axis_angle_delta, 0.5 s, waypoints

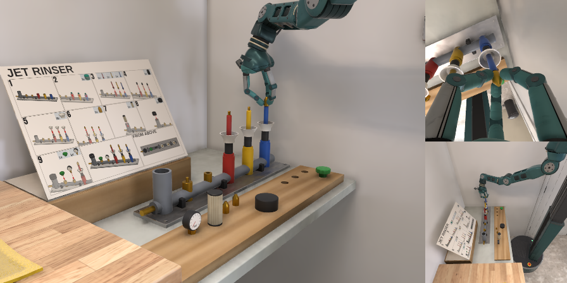R 639 -75 200, -12 -23 -97, -47 -85 26, 14, tips 0 -14 152, 14 8 152, -14 8 152. Base. Camera -339 673 382, 84 -48 -25, -50 -87 0

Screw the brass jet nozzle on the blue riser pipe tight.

position: -0.2 -0.1 0.0; rotation: 0.00 0.00 1.00 56.1; gripper: 2.8; thumb: 0.0 -1.0 0.0; index: 0.4 0.3 0.0; middle: -0.6 0.3 0.0
base: 0.0 0.0 0.0
